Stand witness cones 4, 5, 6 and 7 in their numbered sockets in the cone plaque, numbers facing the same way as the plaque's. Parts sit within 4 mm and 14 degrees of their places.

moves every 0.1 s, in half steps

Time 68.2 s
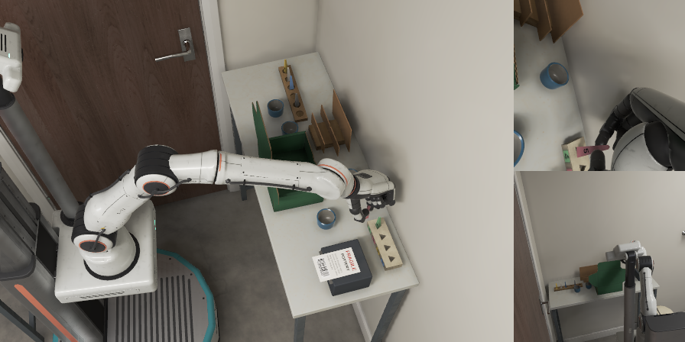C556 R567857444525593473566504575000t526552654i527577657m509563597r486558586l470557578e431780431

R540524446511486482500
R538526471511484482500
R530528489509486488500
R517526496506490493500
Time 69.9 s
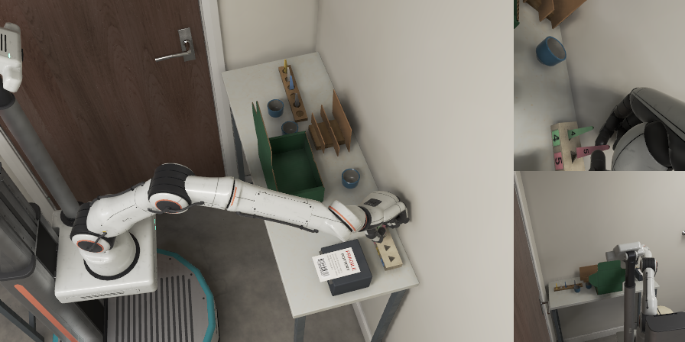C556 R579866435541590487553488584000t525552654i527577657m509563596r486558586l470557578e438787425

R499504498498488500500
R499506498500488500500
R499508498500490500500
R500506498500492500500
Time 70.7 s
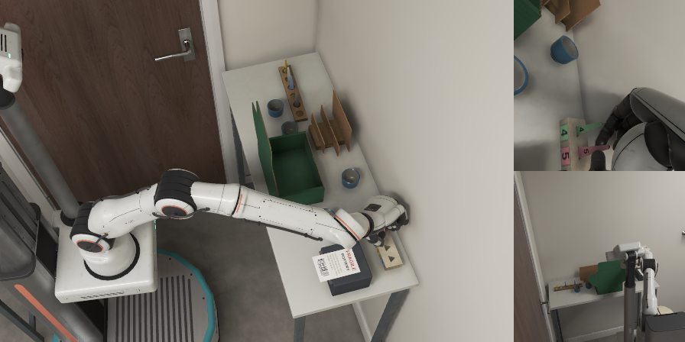C556 R579870435542590490544489589000t525552654i527577657m509563596r486558586l470557578e441791423

R498506500
hold
hold
Rt500501500i500499500
Rt501500500i500499500
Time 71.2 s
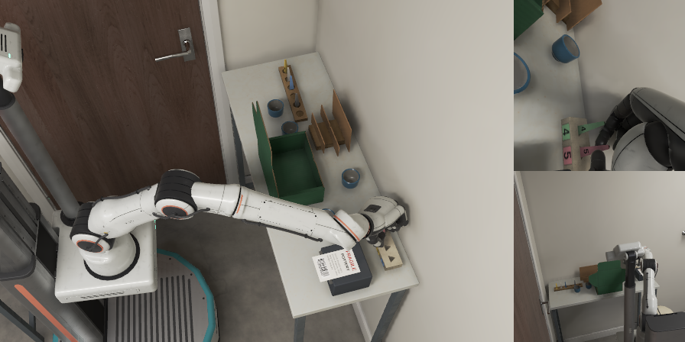C556 R579871435542590490544489589000t525552654i527577657m509563596r486558586l470557578e441791423

Rt500499500i500501500
Rt500498500i500502500
Rt500497500i500503500
Rt500497500i500503500
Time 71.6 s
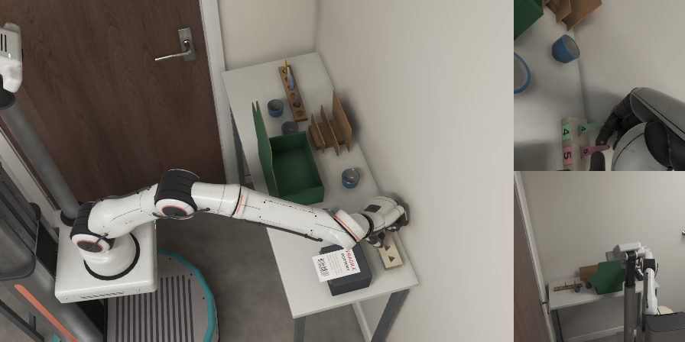C556 R579871435542590490544489589000t525549655i526580657m509563596r486558586l470557578e441791423

Rt500493500i499509499m500500503r500500503l500499502
Rt499495500
Rt499497500m500499507r500499506l500500504
Ri499502500r500500503l500500502
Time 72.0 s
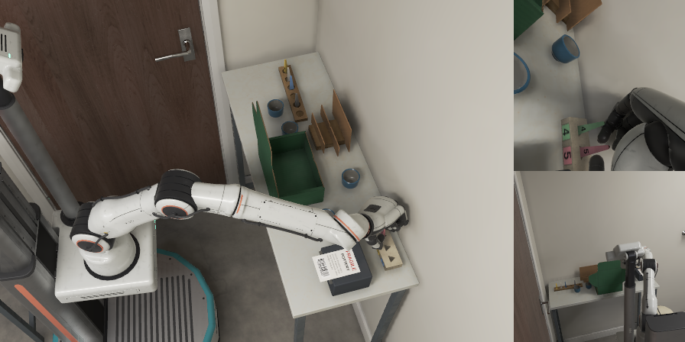C556 R579871435542590490544489589010t524544654i526588656m509562600r486557590l469556580e441791423

Rm500500503r499500503l500500502
Rm500500502r499500502l500500502
R498488500
R498472500m500500502r500500501l501500502
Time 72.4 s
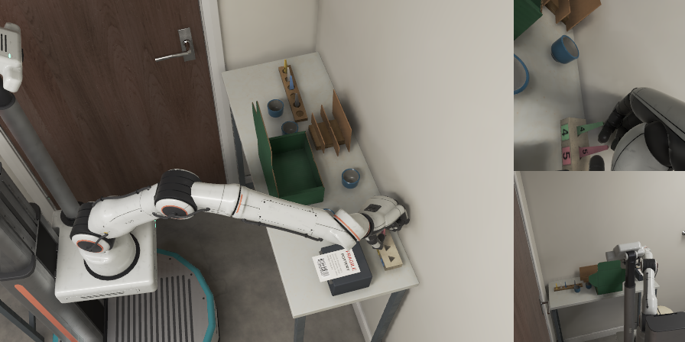C556 R579869435542590490544489589010t524544654i525589656m509561605r486557593l469556583e441791423

R493456504498500500500l501499501
R487448509
R479448528
R468452552498498501500
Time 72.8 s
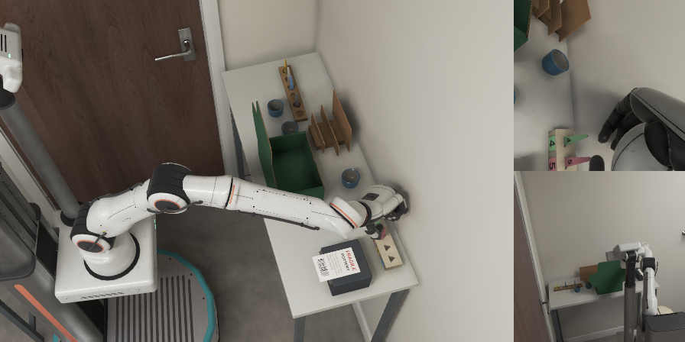C556 R576859439542590490544490589010t524544654i525589656m509561605r486557594l470555584e437787424

R460460575495498505500
R457470588494500509500
R459478595493500511500
R459482597493500513500
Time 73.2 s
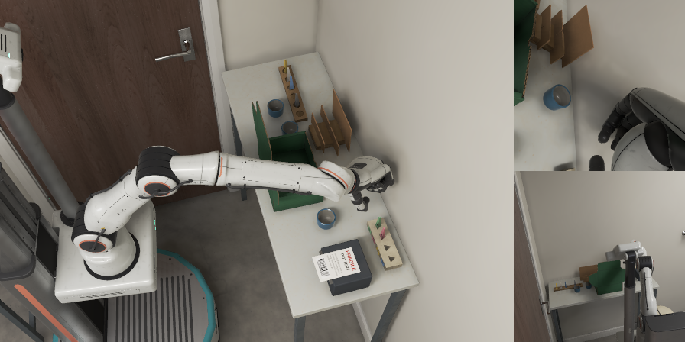C556 R567853458537592485544497590010t524544654i525589656m509561605r486557594l470555584e431780432

R459484595493500513500
R459486597495500511500
R461486597496500509500
R461490597494500509500
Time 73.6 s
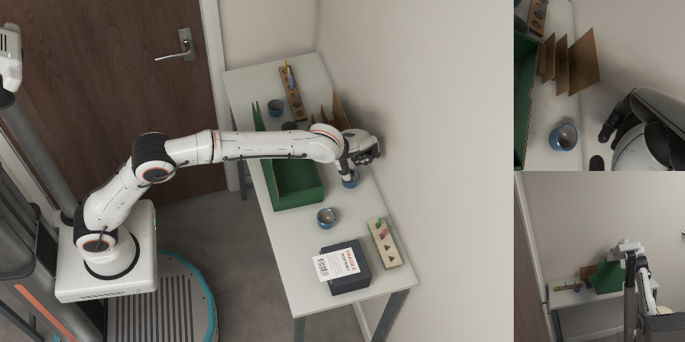C556 R558851479530594481545504589010t524544654i525589656m509561605r486557594l470555584e427778440

R463492598494502509500
R463492598496502509500
R463494598496502507500
R463496596497502505500
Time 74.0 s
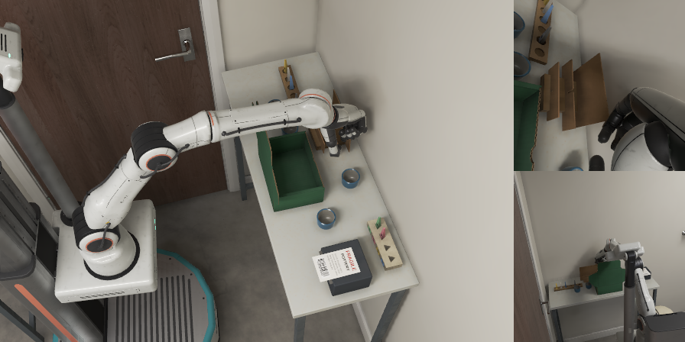C556 R550850501523594476546511588010t524544654i525589656m509561605r486557594l470555584e426779449

R461496595497502503500
R461496595495504503500
R461496595497504503500
R463498598498504501500
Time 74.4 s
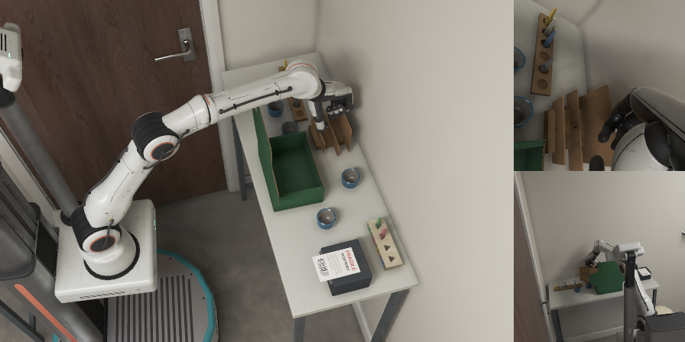C556 R542850522520594473548515586010t524544654i525589656m509561605r486557594l470555584e426781458

R461496595499504498500
R461496597501504496500
R461496595501504496500
R461498595503504495500
